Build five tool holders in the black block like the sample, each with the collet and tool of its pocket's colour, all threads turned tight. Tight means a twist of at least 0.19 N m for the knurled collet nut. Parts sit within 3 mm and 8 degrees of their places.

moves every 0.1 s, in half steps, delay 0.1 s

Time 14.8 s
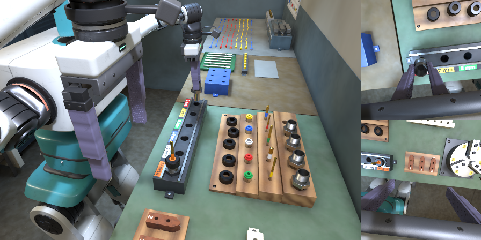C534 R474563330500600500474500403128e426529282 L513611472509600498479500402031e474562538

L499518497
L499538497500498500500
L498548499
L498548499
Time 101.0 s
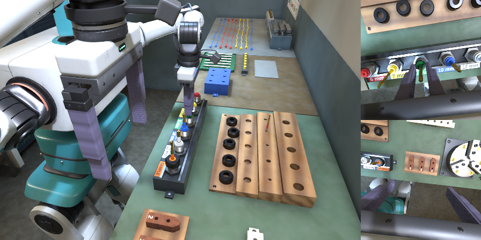C534 R474563330500600500474500403128e426529282 L504616435499600500477500403024e508556510

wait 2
L519498496
L543496490e504494493
L569498486e509498487
L588504487500500500503e511502483
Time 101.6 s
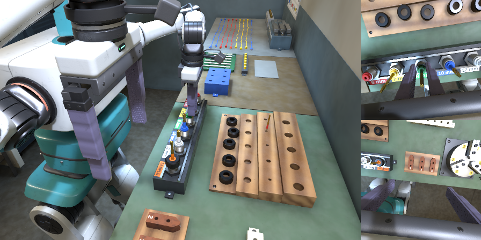C534 R474563330500600500474500403128e426529282 L508616434499600500477500403024e508555509

L595514492
L597522495
L598526498499500497500
L599526499
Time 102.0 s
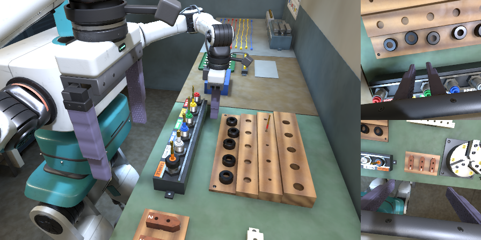C534 R474563330500600500474500403128e426529282 L528618432499600500477500403027e511557505

L600526498
L598528498
L597526495
L591524494
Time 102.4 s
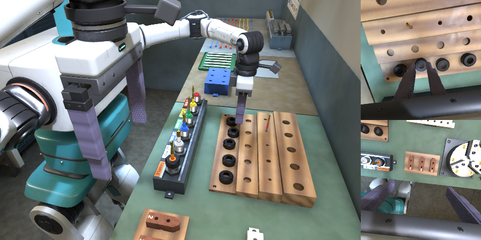C534 R474563330500600500474500403128e426529282 L550624432499600500477500403027e515560498

L578518492
L560514490
L548512489
L540508491
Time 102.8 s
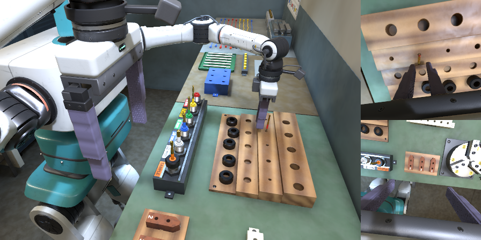C534 R474563330500600500474500403128e426529282 L566628430499600500477500403027e519562487

L523504494
hold
hold
hold
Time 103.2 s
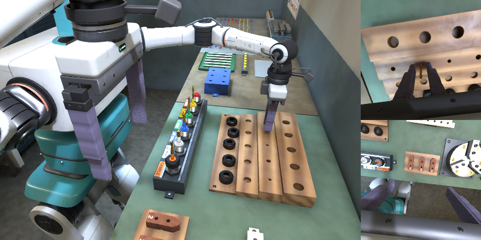C534 R474563330500600500474500403128e426529282 L572629429499600500477500403027e520563483

L501500498500500500473
hold
L500500500
hold
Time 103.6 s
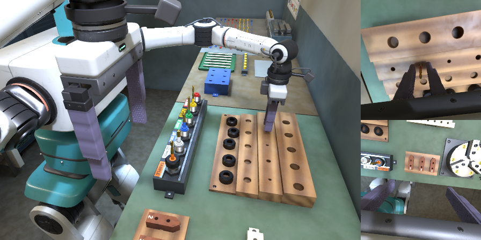C534 R474563330500600500474500403128e426529282 L572629428500600500477500403021e520563483

hold
hold
L500496500
L500478500
L500454500
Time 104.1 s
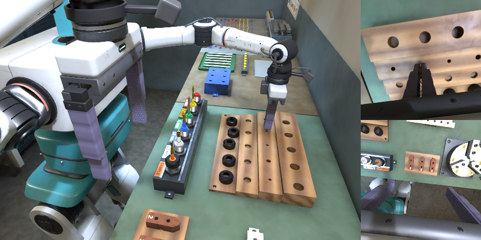C534 R474563330500600500474500403128e426529282 L572629429500600500477500403005e520563483

L493440503
L481436504e494462513
L455446513e486466539
L431458528e480480561
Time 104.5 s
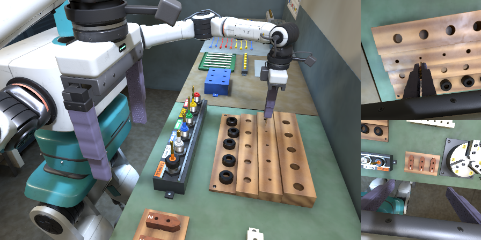C534 R474563330500600500474500403128e426529282 L569616429500600500477500403005e519557484

L422470548
L420474565
L420476572
L422476573
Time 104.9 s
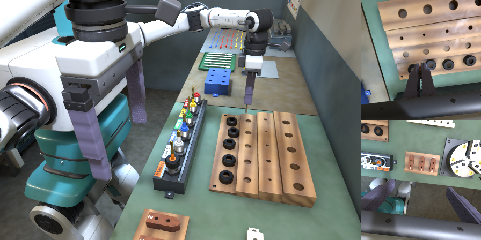C534 R474563330500600500474500403128e426529282 L552609440501600500477500403005e513554501

L424476574
L424478574
L421478575
L422476573
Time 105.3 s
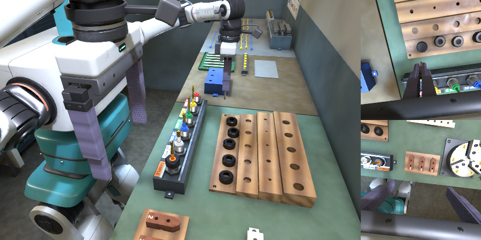C534 R474563330500600500474500403128e426529282 L536604456501600499477500403005e501555518

L420480569
L417486562
L428494543
L444500522
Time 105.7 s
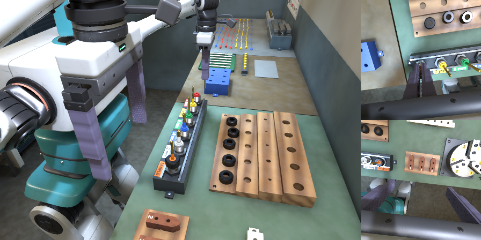C534 R474563330500600500474500403128e426529282 L518600470501600499477500403005e486557532

L470502509
hold
hold
L500500500
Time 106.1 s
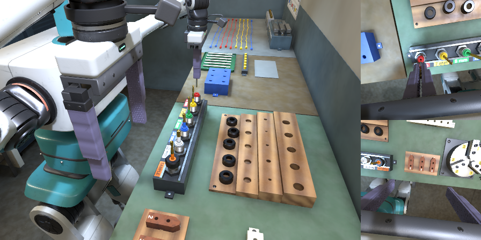C534 R474563330500600500474500403128e426529282 L513601472500600500477500403005e480558535

L500502500
L500514500
L500528500
L500538500
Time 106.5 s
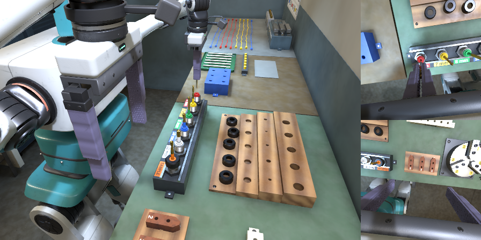C534 R474563330500600500474500403128e426529282 L513603472500600500477500403005e480559535

L500542500
L500544500
L500542500
L500534500
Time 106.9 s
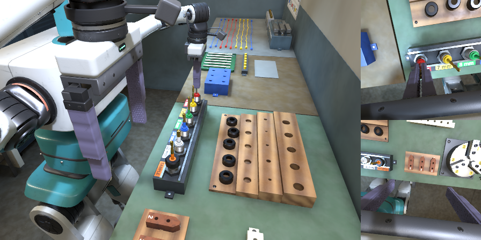C534 R474563330500600500474500403128e426529282 L513613472499600500477500403005e478561536

L500524500500500500519
hold
L500504500
L500500500
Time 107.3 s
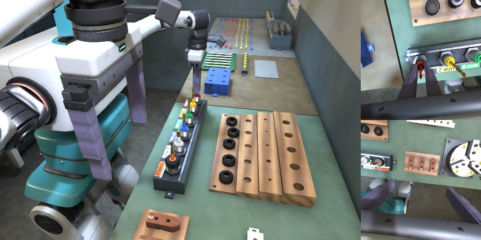C534 R474563330500600500474500403128e426529282 L513616472499600500477500403024e477562537

hold
hold
hold
L521498495500492500500
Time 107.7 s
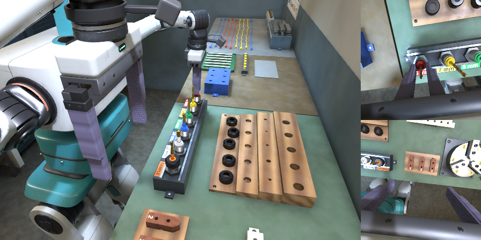C534 R474563330500600500474500403128e426529282 L513616472499600500477500403024e477562537

L544496489500484500500e531490482
L563500478500476500500e546484475
L573508467501468498531e557486466
L573522453501464498500e565494457
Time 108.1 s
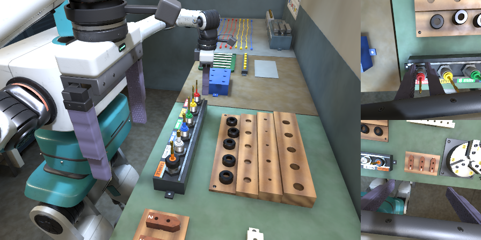C534 R474563330500600500474500403128e426529282 L523616468499600500491500400024e483560533

L571536444499464497500
L570542439498464499500
L567542439498464499500
L555536450499470497500
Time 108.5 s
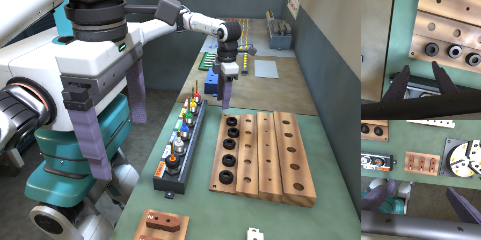C534 R474563330500600500474500403128e426529282 L540625455499600500521500402055e501560519

L539526464499478497500
L521512480
L506504494
L500500500500500500500
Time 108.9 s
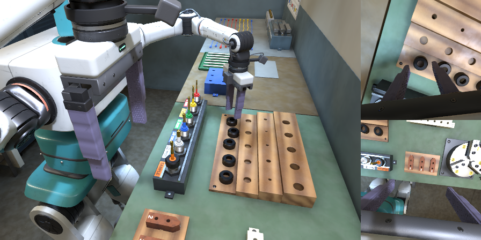C534 R474563330500600500474500403128e426529282 L546628450500600500531500405055e506561513

hold
hold
L499518502
L499536502
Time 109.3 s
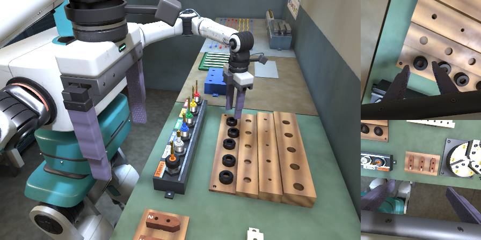C534 R474563330500600500474500403128e426529282 L546629450500600500531500405055e506561513

L499542502
L500536500
L500522500
hold
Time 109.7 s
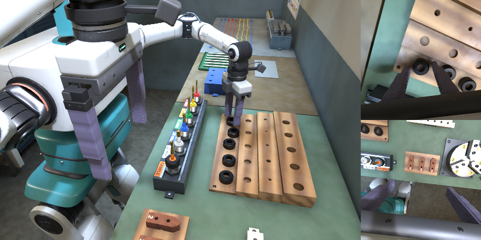C534 R474563330500600500474500403128e426529282 L545637450500600500531500405055e506564513

hold
L500500500500500500480
hold
hold
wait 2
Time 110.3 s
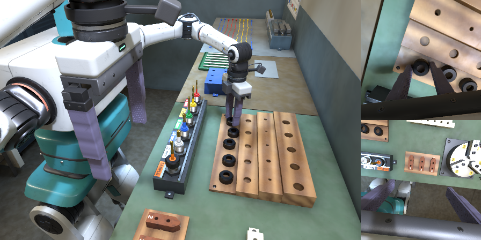C534 R474563330500600500474500403128e426529282 L545637450500600500531500405041e506565513

hold
L500496500500498500500
L500484500500492500490
L500466500500484500500
L493442503500474500500
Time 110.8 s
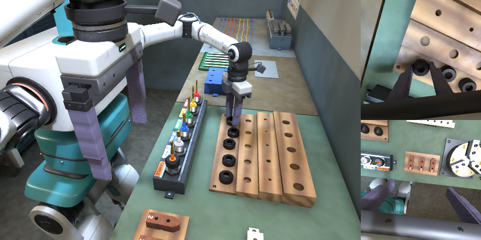C534 R474563330500600500474500403128e426529282 L545636450500600500533500406041e506564514

L488424507500466500500
L481430514500462500500
L473446518500462500500e481478521
L466452523500462500500e476478525
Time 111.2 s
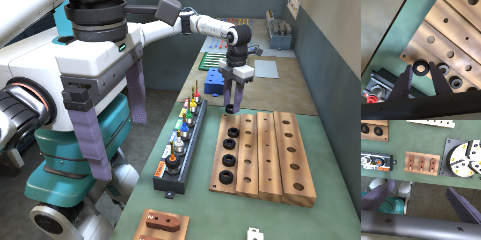C534 R474563330500600500474500403128e426529282 L543622452500600500555500416041e504560516

L460448526500462500500
L458444527499464502500
L458444527499464502500
L458446527501462503500
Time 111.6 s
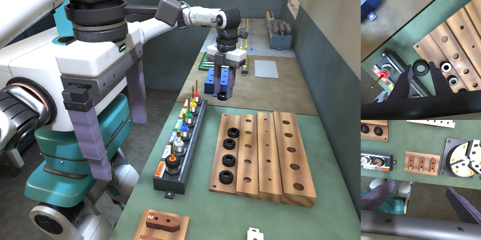C534 R474563330500600500474500403128e426529282 L535611457501600500576499435041e498556522

L459448528502462501500
L463452526500462500500
L462460525500462500500
L452470532501462503500
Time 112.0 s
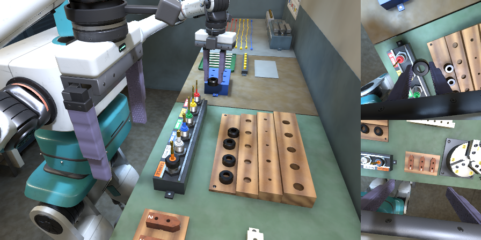C534 R474563330500600500474500403128e426529282 L525598464501600500593499463041e490554528

L443480539501464503500
L448492535500470500500
L463500526500480500500
L482502512502490501500
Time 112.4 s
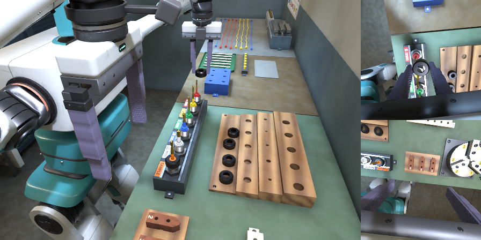C534 R474563330500600500474500403128e426529282 L515595470501600500599499485041e483555533

L496500502
hold
L500500500499500502500
L500500500499492502500
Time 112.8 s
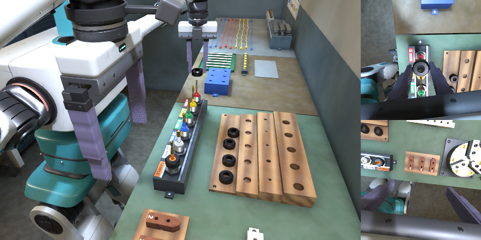C534 R474563330500600500474500403128e426529282 L513595472500600501599500489041e481556534

L500500500498454499500
L500500500501412498500
L500498500500394500500e497494501
L501498498500390500500
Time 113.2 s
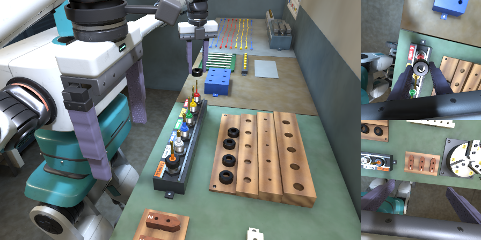C534 R474563330500600500474500403128e426529282 L513595472500600500597500523041e481556534

L500498500498388499500
L500502500500396500500
L500510500500430500500
L500520500500462500500
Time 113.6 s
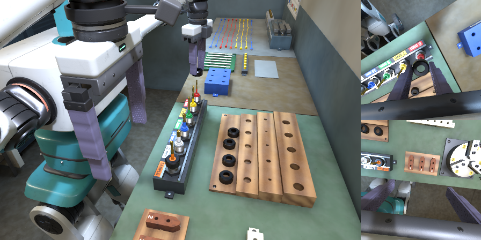C534 R474563330500600500474500403128e426529282 L513595472500600500550500587041e481555534

L499532502500472500500
L500542500500470500500
L500548500500466500500
L500548500500466500500
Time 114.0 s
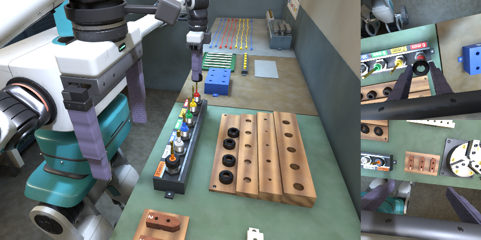C534 R474563330500600500474500403128e426529282 L513602472500600500525500597041e479557535

L500546500500466500500
L500542500500468500500
L500534500498476499500
L500526500498482499500
